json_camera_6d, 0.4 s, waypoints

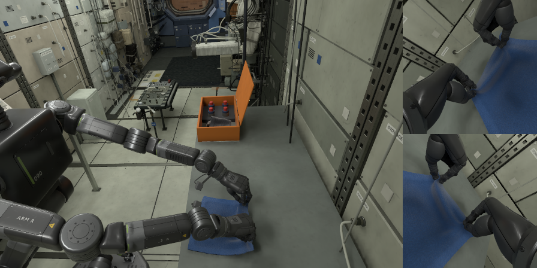R 155 349 804, 40 78 49, 84 -52 16, 0, tips 14 37 125, 23 42 123, 8 49 126, -10 43 56, -22 42 51. L 166 266 930, 39 78 49, -77 -1 63, 0, tips 15 -34 125, 23 -49 125, 5 -50 127, -10 -43 56, -22 -42 51. Base. Camera 797, -7 -83 -55
{"right": {"position": [0.155, 0.349, 0.804], "rotation": [-0.382, -0.341, 0.859, 0.835, -0.525, 0.163], "gripper": 0.000, "thumb": [0.014, 0.037, 0.125], "index": [0.023, 0.042, 0.123], "middle": [0.008, 0.049, 0.126], "ring": [-0.010, 0.043, 0.056], "little": [-0.022, 0.042, 0.051]}, "left": {"position": [0.166, 0.266, 0.930], "rotation": [-0.496, 0.626, -0.602, -0.775, -0.006, 0.632], "gripper": 0.000, "thumb": [0.015, -0.034, 0.125], "index": [0.023, -0.049, 0.125], "middle": [0.005, -0.050, 0.127], "ring": [-0.010, -0.043, 0.056], "little": [-0.022, -0.042, 0.051]}, "base": [0.000, 0.000, 0.000]}

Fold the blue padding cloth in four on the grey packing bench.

{"right": {"position": [0.153, 0.349, 0.804], "rotation": [-0.382, -0.341, 0.859, 0.835, -0.525, 0.163], "gripper": 0.000, "thumb": [0.018, 0.062, 0.114], "index": [0.020, 0.037, 0.121], "middle": [0.005, 0.036, 0.119], "ring": [-0.011, 0.042, 0.056], "little": [-0.021, 0.041, 0.052]}, "left": {"position": [0.166, 0.266, 0.930], "rotation": [-0.496, 0.626, -0.602, -0.775, -0.006, 0.632], "gripper": 0.000, "thumb": [0.018, -0.061, 0.115], "index": [0.020, -0.038, 0.121], "middle": [0.005, -0.036, 0.119], "ring": [-0.010, -0.043, 0.056], "little": [-0.021, -0.040, 0.052]}, "base": [0.000, 0.000, 0.000]}
